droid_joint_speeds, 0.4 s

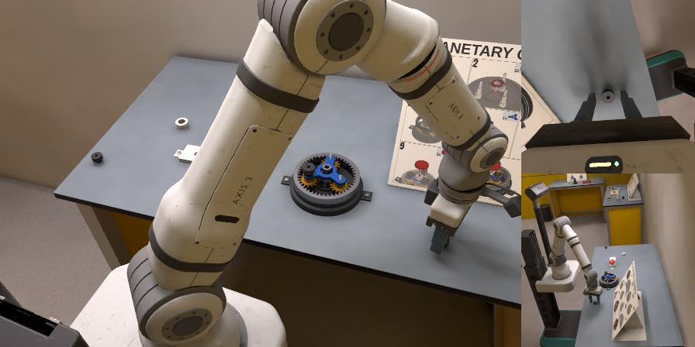R joints 45 26 115 0 38 60, 394 -332 25, 0 0 -100, -97 26 0, 45. Torso joints 453. Camera -187 -273 710, 64 33 -70, 39 -92 -7

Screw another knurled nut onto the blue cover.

[0.01, 0.01, 0.01, 0.02, -0.03, -0.03, 0.89, 0.000]
